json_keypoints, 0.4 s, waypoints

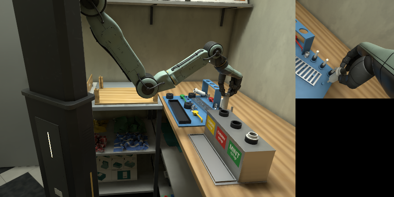R 519 -487 180, 4 -3 -100, 72 -69 5, 21, tips 20 36 148, 30 76 150, 8 75 149, -13 48 74. Base. Camera -560 -613 533, 81 45 -37, 49 -87 3
{"arm": {"points": [513.3, -482.8, 300.2, 504.0, -472.6, 179.2, 533.1, -500.8, 181.4], "thumb": [19.5, 36.0, 148.0], "index": [30.3, 76.0, 149.6], "middle": [8.3, 75.4, 149.1], "ring": [-13.2, 48.4, 73.6]}, "base": [0.0, 0.0, 0.000]}

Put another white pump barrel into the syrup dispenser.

{"arm": {"points": [465.1, -497.0, 373.4, 460.9, -492.3, 252.9, 478.6, -510.3, 254.2], "thumb": [21.6, 63.0, 138.9], "index": [28.2, 60.8, 144.5], "middle": [7.6, 62.9, 144.0], "ring": [-13.2, 49.7, 68.7]}}
